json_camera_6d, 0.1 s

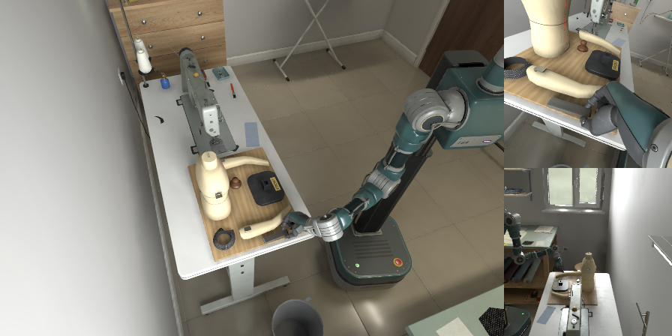R 128 245 1191, -40 67 63, -32 -74 59, 5, tips 15 34 123, 16 64 125, 6 44 69, -10 40 61, -21 40 55. Base. Camera 1102, 1 -63 -78
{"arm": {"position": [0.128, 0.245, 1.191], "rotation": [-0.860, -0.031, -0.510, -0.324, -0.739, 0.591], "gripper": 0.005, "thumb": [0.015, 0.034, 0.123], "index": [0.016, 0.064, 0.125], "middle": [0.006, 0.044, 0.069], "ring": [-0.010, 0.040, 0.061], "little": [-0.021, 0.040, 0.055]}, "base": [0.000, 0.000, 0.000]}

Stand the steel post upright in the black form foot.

{"arm": {"position": [0.129, 0.248, 1.192], "rotation": [-0.860, -0.031, -0.509, -0.326, -0.734, 0.596], "gripper": 0.000, "thumb": [0.017, 0.046, 0.119], "index": [0.018, 0.047, 0.119], "middle": [0.006, 0.044, 0.067], "ring": [-0.010, 0.040, 0.059], "little": [-0.021, 0.040, 0.054]}, "base": [0.000, 0.000, 0.000]}
